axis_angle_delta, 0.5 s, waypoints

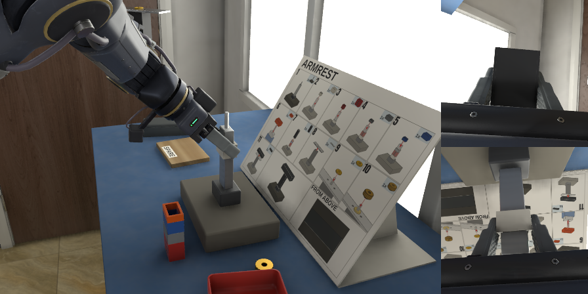R 587 6 154, 71 1 -71, -1 100 0, 40. L 516 550 243, 66 56 -50, -65 76 0, 49. Base. Camera 369 -645 467, 27 87 -42, 95 -30 0

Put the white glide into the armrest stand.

right position: 0.1 0.0 -6.2; gripper: 3.1
left position: 0.0 0.0 0.1; gripper: 3.9
base: 0.0 0.0 0.0
